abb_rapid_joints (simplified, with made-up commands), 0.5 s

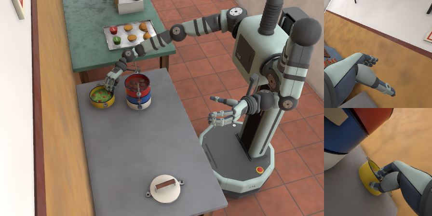R joints 75 25 55 26 -26 -31 -69, 731 -214 37, 40 34 -85, 65 55 52, 11, tips 13 27 105, 18 48 106, 3 51 105, -10 52 102. L joints 170 11 -55 142 -79 44 16, 458 362 440, 90 -44 1, -43 -88 -21, 81, tips 13 10 103, 18 -89 104, 3 -89 105, -11 -90 102. Torso joints 682. Base. Camera 793 920 1158, -19 -63 -75, -96 28 0
T_ROB_R: MoveAbsJ [74.8,24.6,54.5,26.1,-25.6,-31.3,-68.8], v10, fine, tool0;
T_ROB_R: g_MoveTo 10.5;
T_ROB_R: Set_thumb [12.7,26.6,104.7];
T_ROB_R: Set_index [17.6,48.2,106.1];
T_ROB_R: Set_middle [3.1,51.3,105.4];
T_ROB_R: Set_ring [-10.5,51.8,102.2];
T_ROB_L: MoveAbsJ [170.1,10.8,-55.3,141.7,-79.4,44.3,16.4], v10, fine, tool0;
T_ROB_L: g_MoveTo 80.6;
T_ROB_L: Set_thumb [12.6,10.3,103.3];
T_ROB_L: Set_index [17.8,-89.0,104.3];
T_ROB_L: Set_middle [3.4,-89.5,105.3];
T_ROB_L: Set_ring [-10.6,-90.1,102.1];
Set_torso [682.4];
Set_base [0.0,0.0,0.0];

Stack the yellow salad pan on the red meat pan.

T_ROB_R: MoveAbsJ [73.5,23.5,55.8,23.6,-25.4,-32.4,-69.3], v20, fine, tool0;
T_ROB_R: g_MoveTo 0.0;
T_ROB_R: Set_thumb [12.8,35.6,103.2];
T_ROB_R: Set_index [17.1,39.5,104.9];
T_ROB_R: Set_middle [3.1,45.7,104.6];
T_ROB_R: Set_ring [-10.5,41.3,102.3];
T_ROB_L: MoveAbsJ [170.0,10.8,-55.2,141.6,-79.4,44.3,16.5], v10, fine, tool0;
